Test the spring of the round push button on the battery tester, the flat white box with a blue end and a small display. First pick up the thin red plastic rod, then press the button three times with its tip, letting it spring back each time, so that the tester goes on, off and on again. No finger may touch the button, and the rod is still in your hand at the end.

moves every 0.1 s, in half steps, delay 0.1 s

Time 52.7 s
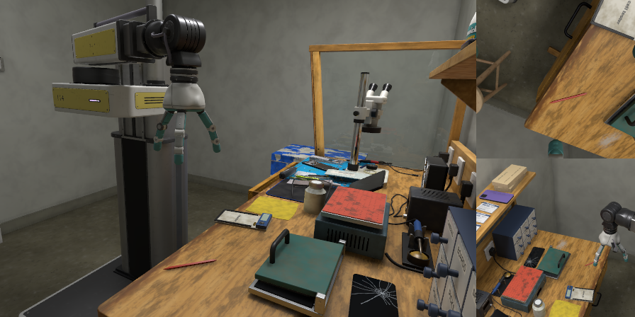C514 R470535414500600500589500454142t500418647i571541647m429541647e452473431

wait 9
R502500497500502500500
R511500476500514500500t500504500i497498500m503498500
R523500448500530500500t500507500i494496500m506497500
R535500418500548500500t500510500i492495500m508495500
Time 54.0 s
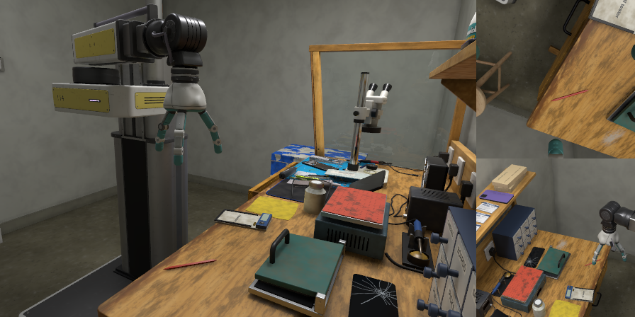C514 R471535411500600500585500448142t500421647i569539647m431540647e453473430

R545500400500558500500t500510500i491495500m509495500
R548500391500562500500t500508500i491495500m509495500
R547500392500562500500t500506500i491495500m509495500
R541500409498552499500t500505500i491495500m509495500
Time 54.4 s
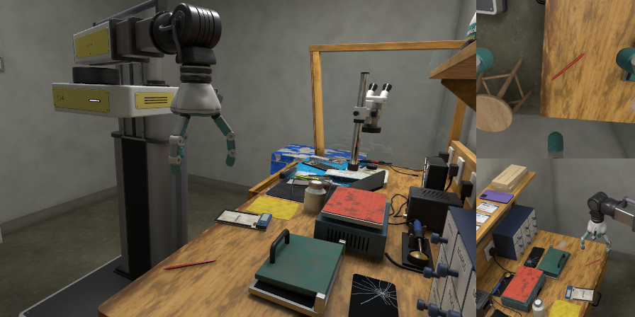C514 R481535390500600500557501418117t500433647i557533647m443533647e462473411

R530500433498540499500t500506500i491495500m509495500
R514500464498522499500t500507500i491495500m509495500
R506500487t500508500i490495500m509495500
Rt500508500i490495500m509494500
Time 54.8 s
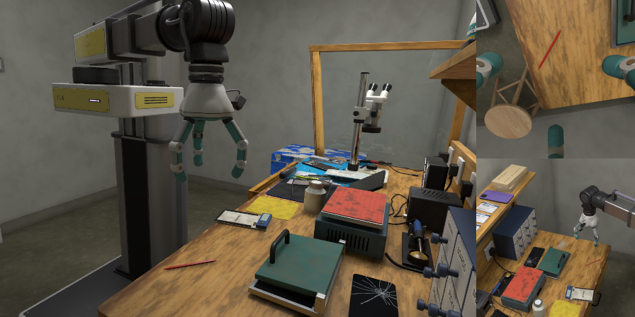C514 R486535378500600500535500406095t500441647i546527647m454527647e469473397

Rt500508500i490494496m510494496
R499500502t500508500i490494492m510494492
Rt500508499i491494488m510495488
Rt500508497i492495490m509495490
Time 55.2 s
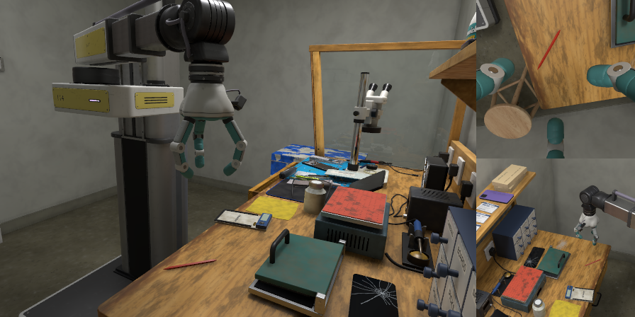C514 R486535378500600500536500407067t500451647i533519641m467519641e469473397

Rt500509493i492495494m508495494
Rt500510490i491495497m509495497
Rt500510489i492495499m508495499
Rt500510492i495497499m505497499
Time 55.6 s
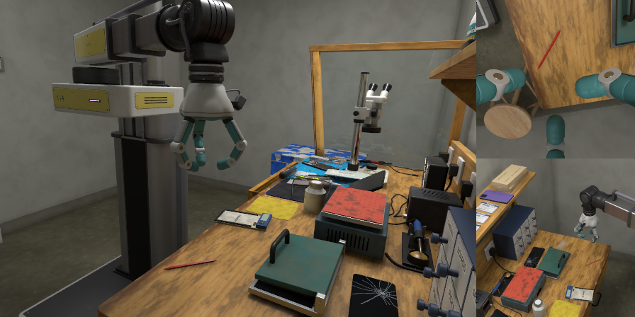C514 R486535378500600500536499407043t500464638i523513633m477513633e469473397

Rt500509497i496498500m504497500
Rt500507499
Rt500505500i498499500m502499500
Rt500504500
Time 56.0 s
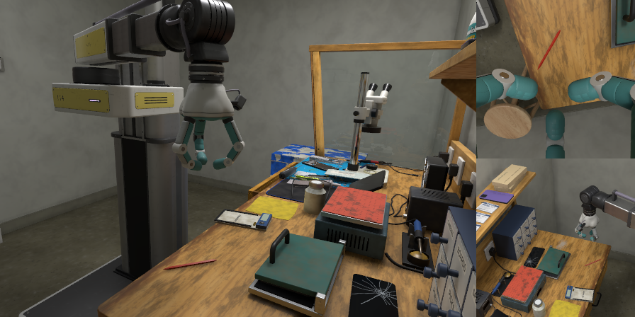C514 R486535378500600500536500407028t500475633i518510633m482510633e469473397

R500502500i499499499m501500499
R500510500t500504498i494497497m506497497e501510498
R500522500t500502500i499500500m501500500e501524498
R500536500t500502499i498499499m502499499e501536498
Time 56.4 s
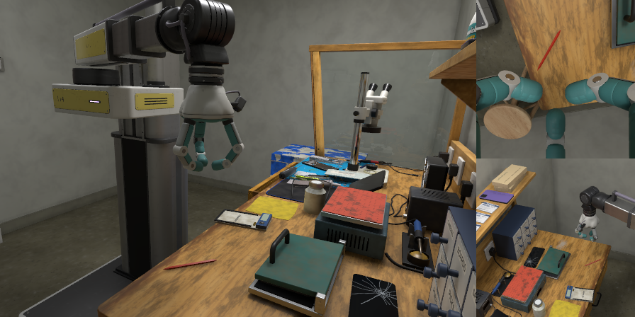C514 R486536378500600500536500407020t500479632i515508631m485508631e469474397

R500548500t500501501i503501502m497501502e501544498
R500558500i502501501m498501501e501546498
R500560500e501546498
R500558500e501546498
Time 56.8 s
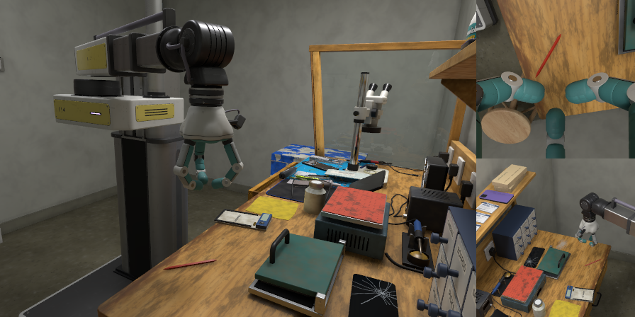C514 R486545378500600500536500407022t500480633i516509632m484509632e469482397

R500560500e501546498
R500558500e501546498
R500560500e501546498
R500560500e501546498
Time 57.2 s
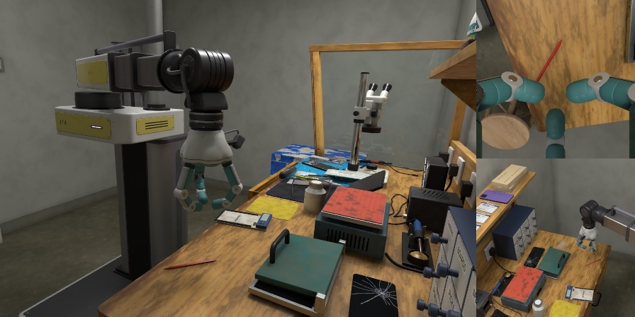C514 R486555378500600500536500407022t500481633i517510632m483510633e469492397

R500560500e501546498
R499558502e500546500
R499558502e500546500
R500558500e501546498
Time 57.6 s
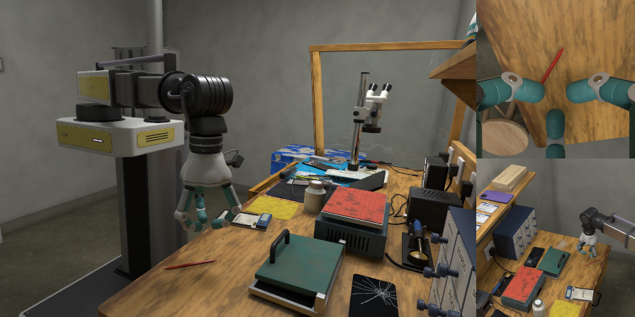C514 R486565378500600500536500407022t500481633i517510632m483510633e469502397

R500554500e501546498
R500544500e501544498
R500528500e501528498
hold
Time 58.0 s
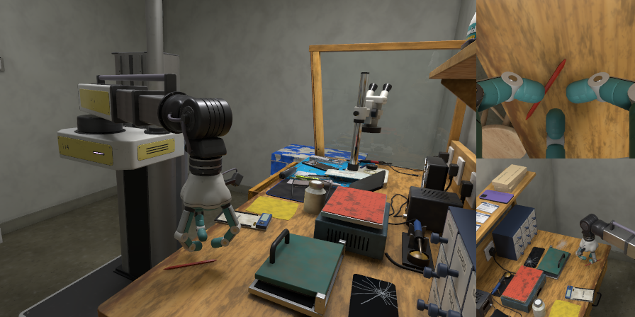C514 R486575378500600500536500407022t500481633i517510632m483510633e469512397

hold
hold
R500506500e501508498
R498522499e501522498
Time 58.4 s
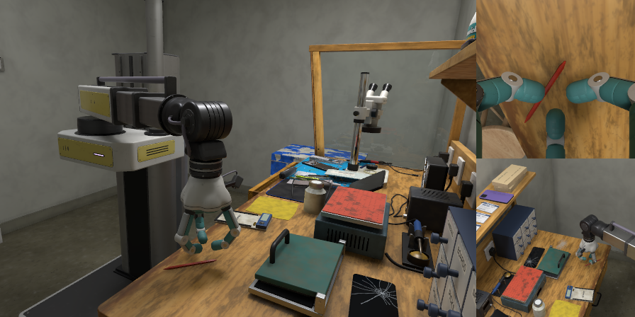C514 R486575378500600500536500407022t500481633i517510632m483510633e469513397

R500536500e501536498
R500542500e501542498
R500534500e501536498
R500520500e501520498
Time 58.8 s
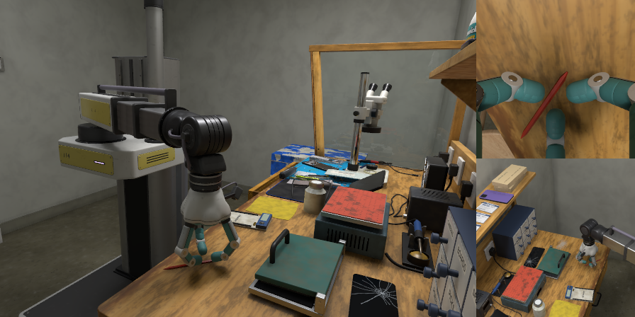C514 R486582378500600500536500407022t500481633i517510632m483510633e469520397

hold
hold
Rt500501500i499500500m501500500
Rt500505500i496498500m504498500
Rt500505500
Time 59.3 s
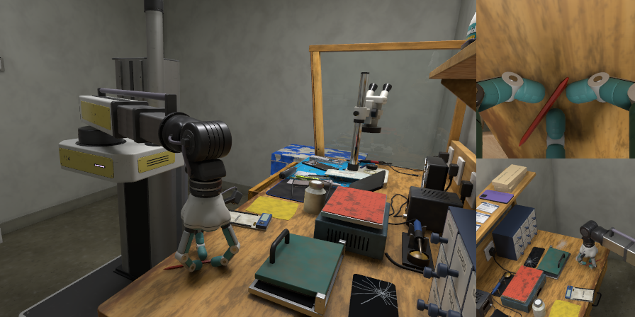C514 R486584378500600500536500407021t500481633i516510632m484510633e469522397

Rt500505500i496497500m504497500
Rt500504500i496497500m504497500
Rt500504500i496497500m504497500
Rt500504500i496498500m505498500
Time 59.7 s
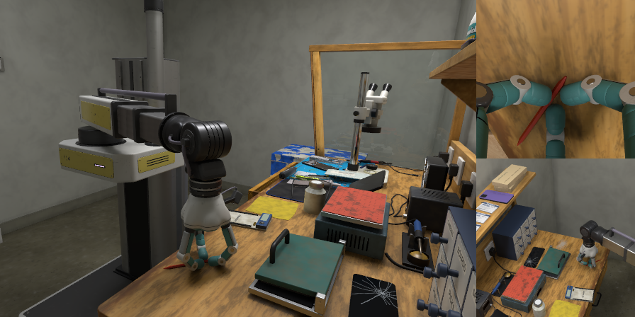C514 R486584378500600500536500407009t500488633i511506633m489506633e469522397

Rt500504500i495498500m505498500
Rt500499500i495497500m505497500
Ri495496499m505496499
Rt500505497i495496495m505496495
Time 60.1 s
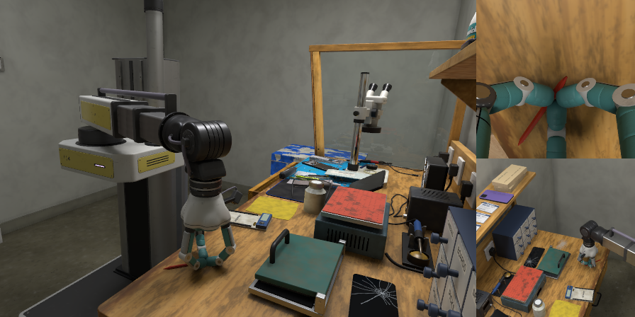C514 R486584378500600500536499407003t500489633i507505634m493505634e469522397

hold
R499500502
Ri495496495m505496495
Rt500506497i494495495m506495495
Rt500506496i493495494m507495494
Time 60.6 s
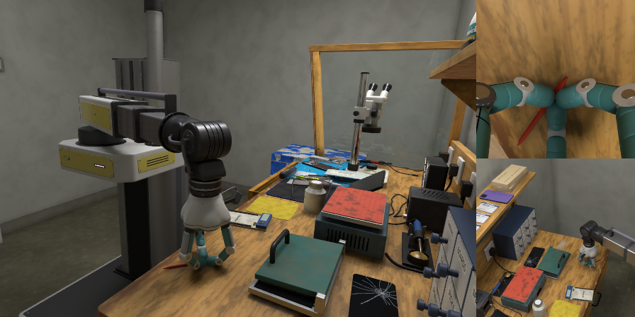C514 R486584378500600500536500407002t500490633i507505633m493505633e469522397

R500492500e501492498
R500476500t500507496i492494493m508494493e501476498
R500460500e501462498
R500452500t500508495i491493492m509493492e501454498
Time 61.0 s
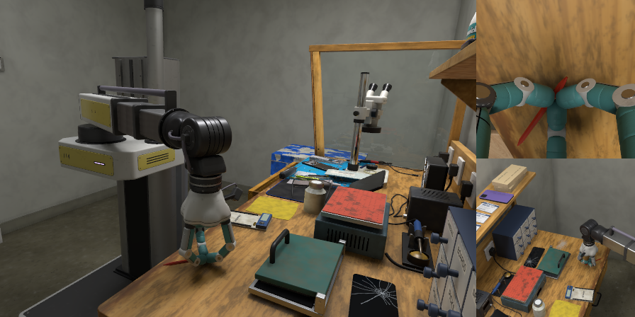C514 R486581378500600500536500407002t500490633i507505633m493505633e469520397

R500458500t500509494i490493491m510493491e501458498
R500474500e501474498
Rt500510494i489492490m511492490
Rt500510493i488492489m512492489
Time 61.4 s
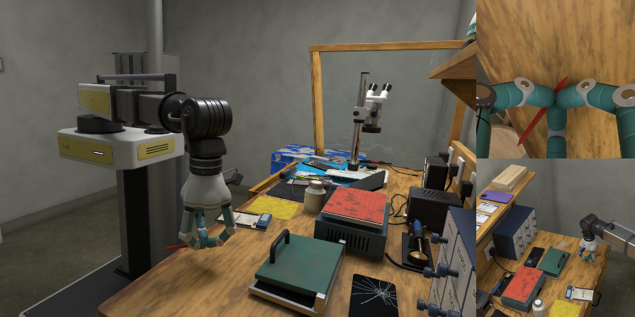C514 R486573378500600500536500407002t500490633i507506633m493505633e469512397

hold
Rt500511493i487491488m513491488
Rt500511492i486490487m514490487
R499500502502500497500
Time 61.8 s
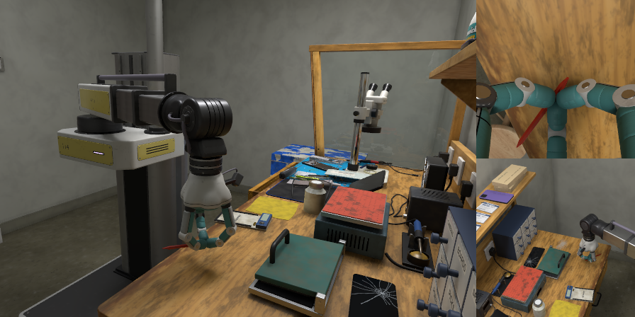C514 R486574378500600500536500407001t500491632i506506633m494506633e469512397

R501498503502502489500t500512492i486489486m514489486
R503498507503504481500t500512491m515489485
R507494512504504472500t500513491i485488485
R512486518506504461500i485488484m516488484
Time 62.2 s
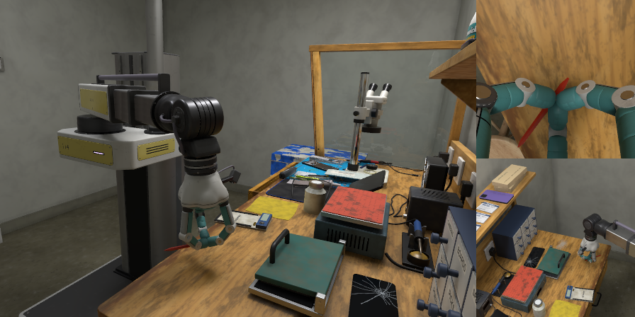C514 R487573379510599502534498406001t500491632i505506632m494506633e466512397

R518476527508506452500
R526464534506508447500t500514490i484487483m517488483
R530454539506508444500t500515489i483487482m517488482
R532442543506510444500m518487481
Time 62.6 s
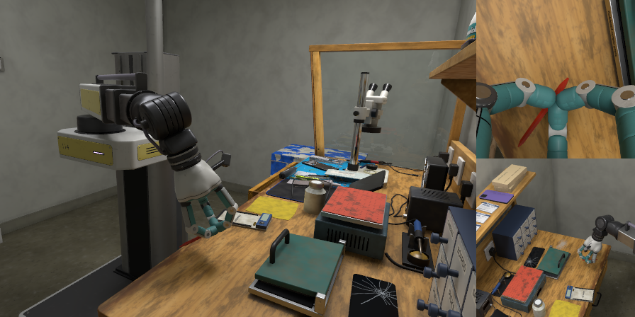C514 R493568385543590505528492404001t500491632i505506632m495506633e453512401

R535434545505510446500t500515488i482487481m518487480
R538426547505510446500t500516488i482486480m519487480
R542420549506510447500t500516487i481486479m519486479
R542414552506510447500t500517487m520486478
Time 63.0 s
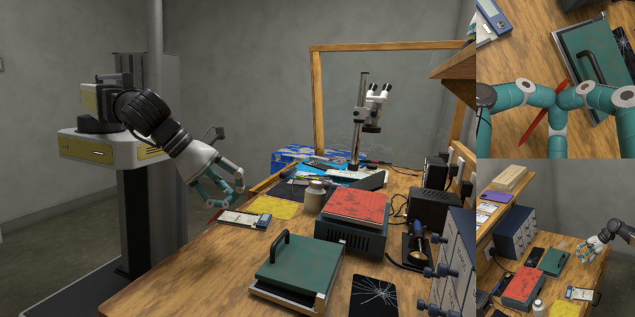C514 R501553395575567504517487402000t500491632i505506632m495505633e442512411

R546410554508510448500t500517486i480485478m520486477
R546408557510508449500
R551408557513508451500t500518485i479485476m521485476
R546416554514506457500
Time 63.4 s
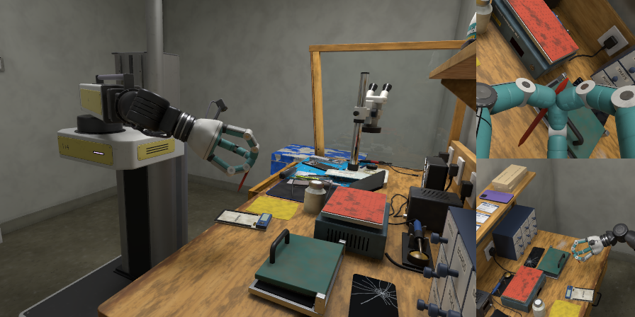C514 R511534406593536502506490401000t500491632i505506632m495505633e438512423

R541428546513504463500
R532444538510502473500
R526460529509502479500
R517474518506502487500
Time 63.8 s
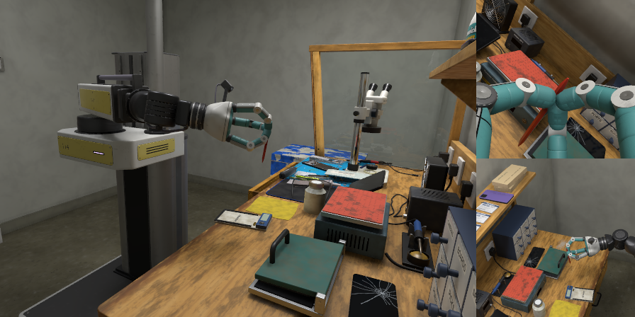C514 R519520415599513501501498400000t500491632i505506632m495505633e441512432

hold
hold
hold
hold
R500506500e500508500
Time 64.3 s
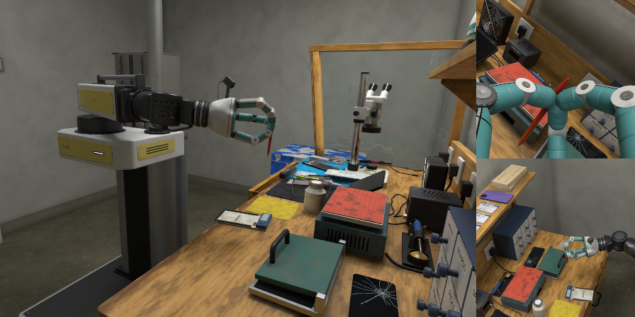C514 R520518417600509500500500400000t500491632i505506632m495505633e442512435

R500518500e500520500
R500534500e500534500
R499546502e500542500
R499558502e500546500
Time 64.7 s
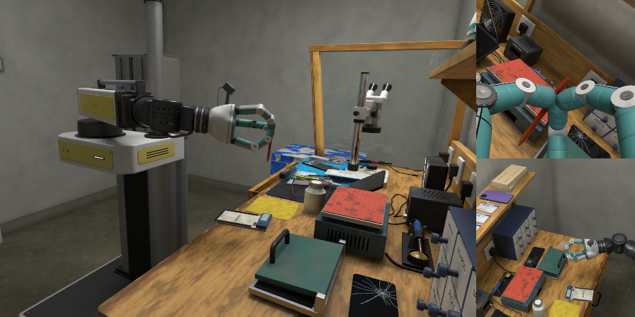C514 R520523417600509500500500400000t500491632i505506632m495505633e442516435

R500560500e500546500
R500554500e501546498
R500550500e500546500
R500550500e500546500
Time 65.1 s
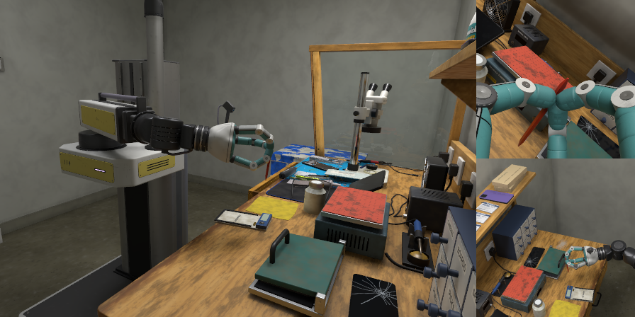C514 R520534417599511500500500400000t500491632i505506632m495505633e442526435

R500552500e501546498
R500550500e500546500
R500550500e500546500
R500550500e500546500
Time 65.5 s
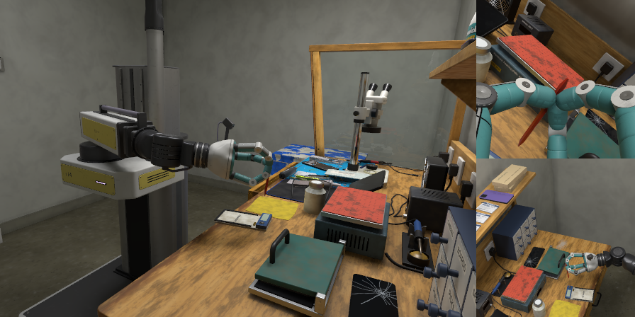C514 R520544417599511500500500400000t500491632i505506632m495505633e442536435

R500548500e500546500
R500538500e500544500
R500522500e500528500
hold
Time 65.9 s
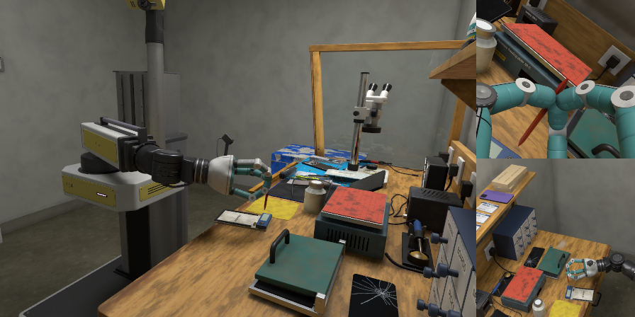C514 R521552417600509500500500400000t500491632i505506632m495505633e442546435

hold
R494498498
R489500498
hold
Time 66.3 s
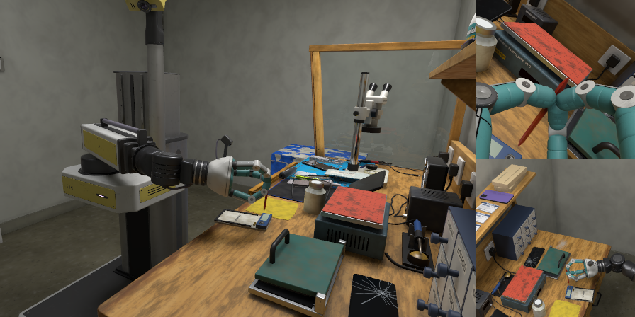C514 R520552416600509500500500400000t500491632i505506632m495505633e442547435

R498500499
hold
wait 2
R500510500e500512500
R500526500e500528500
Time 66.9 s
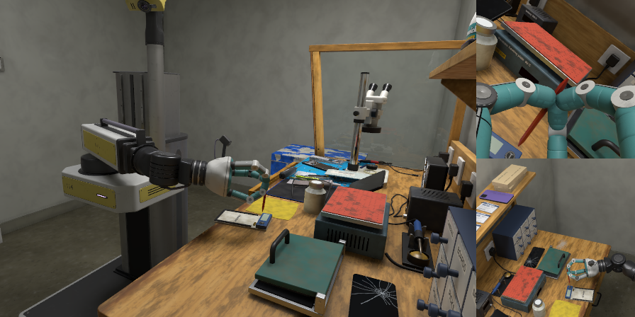C514 R519552416600509500500500400000t500491632i505506632m495505633e441547434

R500540500e500540500
R500538500e500540500
R500526500e500528500
hold
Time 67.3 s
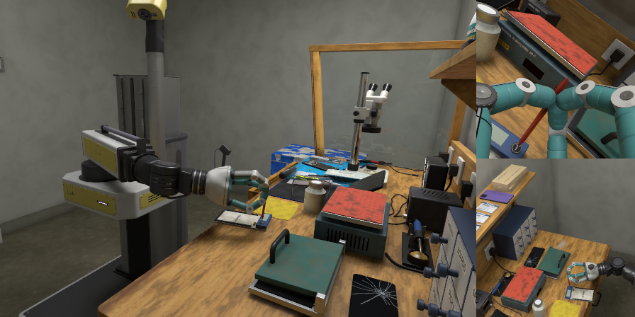C514 R519559416600509500500500400000t500491632i505506632m495505633e441553434

Rt500517486i480486478m520486477
R500502500t500515488i483487481m518488481
Rt500513491i485489485m515489485
Rt500510493i488490489m512491489
R500500500t500508495i492492492m509493492
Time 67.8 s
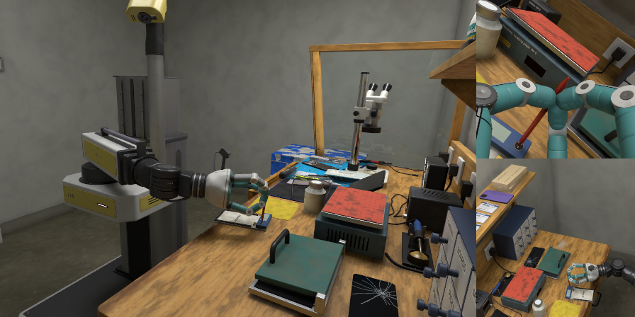C514 R519560416600509500500501400000t500491632i505506632m495505633e441555434

R500494500t500505497i495494495m505495495e500492500
R500488500t500503498i497496497m503496497e500486500
R500488500e500488500
R500494500t500504497i496495496m504496495
Rt500505497i495495495m505495495
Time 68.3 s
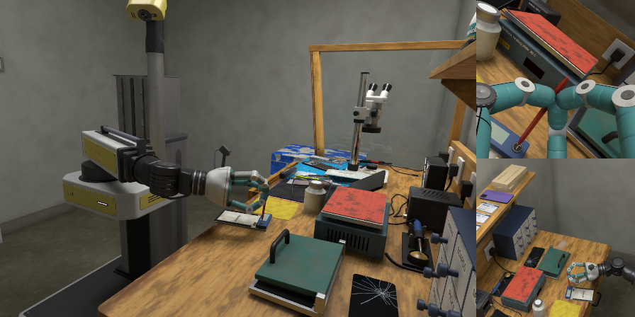C514 R519559416600509500500500400001t500490633i506506633m494505633e441553434

Rt500506497
Rt500506496i494494494m507494494
Rt500507496i493494494m507494493
R500504500i493493493m508494492
R500510500t500508495i492493492m509493492e500510500
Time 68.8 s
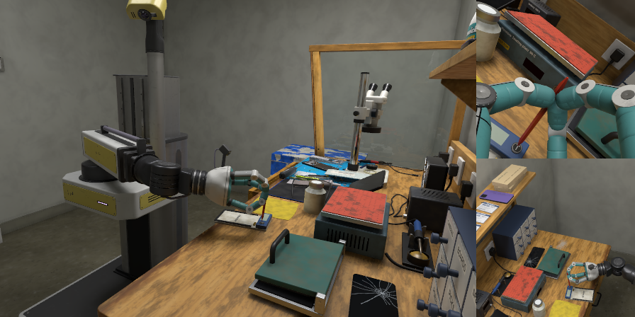C514 R519558416600509500500500400001t500490632i506506632m494505633e441553434

R500514500e500514500
Rt500509494i491492491m510492490
hold
Rt500510494i489491490m510492490
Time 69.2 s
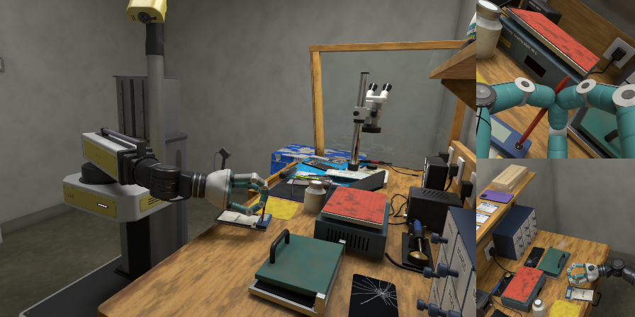C514 R519560416600509500500501400001t500490632i506506632m495505633e441555434

Rt500510493i488491489m511491489
hold
Rt500511492i487490488m512490487
R500496500
R500488500t500512491i486490486m513490486e500488500
R500486500e500486500
Rt500513491i485489486m515489485
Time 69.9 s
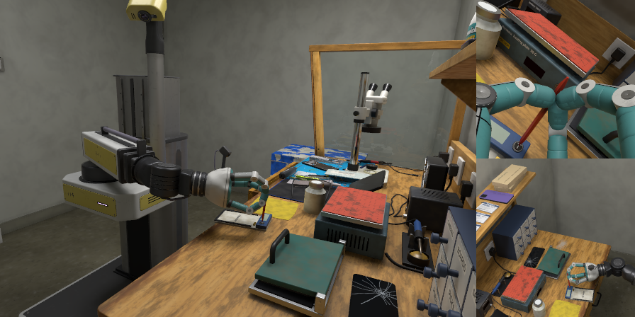C514 R519559416600509500500500400001t500491632i506506632m495505632e441554435

Rt500514490i484489485m515489484
hold
Rt500514489i483488483m516488482
hold
R500502500t500515488i482487482m517488481
R500508500e500508500
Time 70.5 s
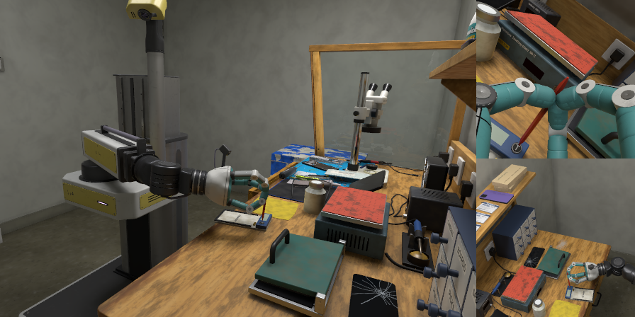C514 R519558416600509500500500400000t500491632i506506632m495505632e441553434

R500514500t500516488i481487481m518487480e500516500
R500512500t500517487i481486480m519487479e500514500
hold
Rt500515489i482487482m517488482
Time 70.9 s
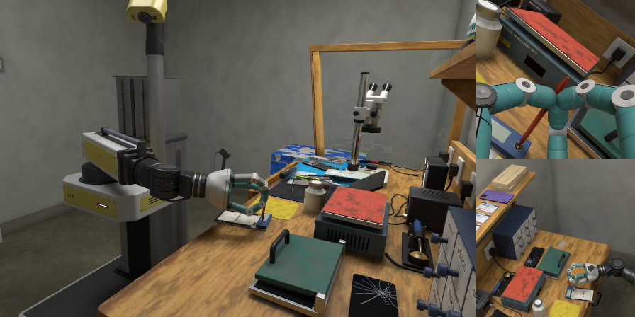C514 R519560416600509500500500400000t500491632i506506632m495505632e441555434

Rt500512491i485489485m514489485
Rt500510493i488491489m511491489
Rt500507495i491492492m508493492
R500496500t500505497i495494495m505495495
R500482500t500503498i497496497m502496497e500480500
R500464500e500466500
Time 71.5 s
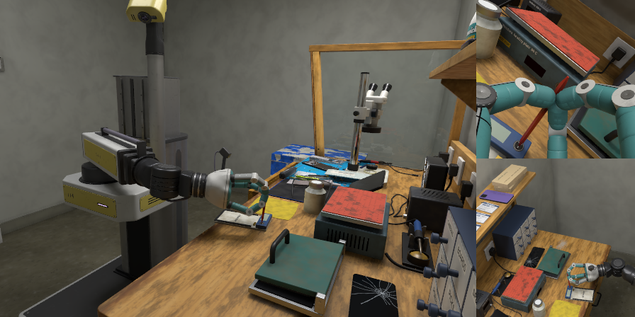C514 R519560416600509500500500400001t500491632i506506632m495505633e441554434

R500456500t500504498m504496496e500458500
R500462500t500505497i496495496m505495495e500462500
R500478500i495495495e500478500
Rt500506497i494494495m506495494
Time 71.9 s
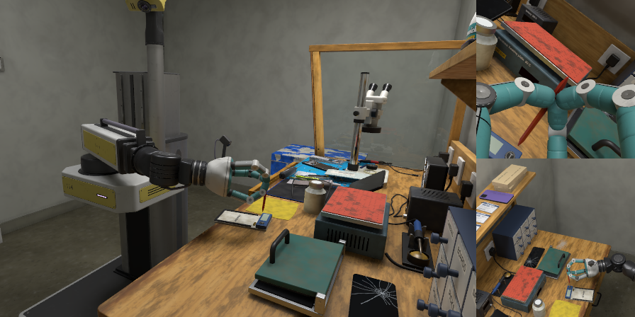C514 R519552416600509500500500400001t500490632i506506632m494505633e441547434

Rt500507496i493494494m507494493
hold
Ri492493493m508493492
Rt500508495i491493492m509493492
